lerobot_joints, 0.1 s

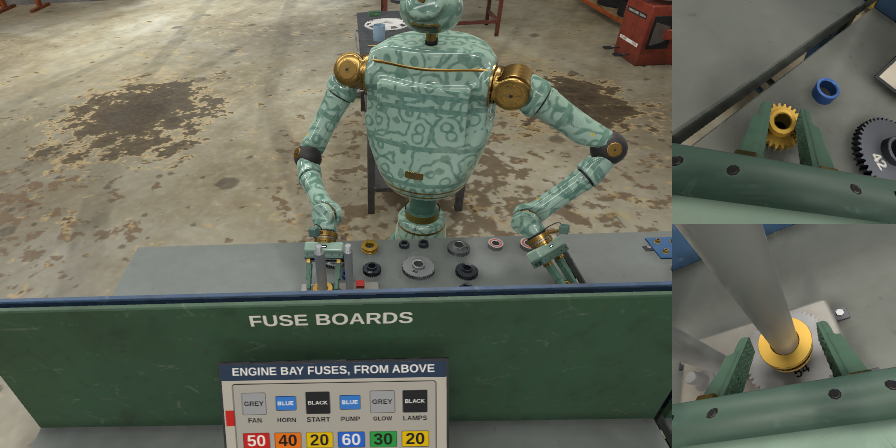R joints 26 26 -47 88 15 -43 -129, 563 -134 78, 78 26 -57, 29 -96 -3, 67. L joints -4 67 -57 113 14 -102 -14, 259 491 32, 44 68 -58, 84 -54 1, 28. Torso joints 455. Base. Camera 1419 330 1018, -72 -35 -60, -40 92 -5
{"right_j1.pos": 26.3, "right_j2.pos": 26.1, "right_j3.pos": -47.5, "right_j4.pos": 87.6, "right_j5.pos": 15.3, "right_j6.pos": -43.1, "right_j7.pos": -128.9, "right_grip.pos": 61, "left_j1.pos": -3.9, "left_j2.pos": 66.7, "left_j3.pos": -56.7, "left_j4.pos": 112.7, "left_j5.pos": 13.7, "left_j6.pos": -101.6, "left_j7.pos": -14.5, "left_grip.pos": 25, "t1.pos": 454.7, "forward.pos": 0.0, "left.pos": 0.0, "turn_left.pos": 0.0}

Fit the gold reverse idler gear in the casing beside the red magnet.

{"right_j1.pos": 26.4, "right_j2.pos": 26.0, "right_j3.pos": -47.5, "right_j4.pos": 87.4, "right_j5.pos": 15.4, "right_j6.pos": -43.1, "right_j7.pos": -128.9, "right_grip.pos": 61, "left_j1.pos": -3.8, "left_j2.pos": 66.8, "left_j3.pos": -56.7, "left_j4.pos": 112.8, "left_j5.pos": 13.8, "left_j6.pos": -101.5, "left_j7.pos": -14.5, "left_grip.pos": 0, "t1.pos": 454.7, "forward.pos": 0.1, "left.pos": -0.1, "turn_left.pos": 0.0}
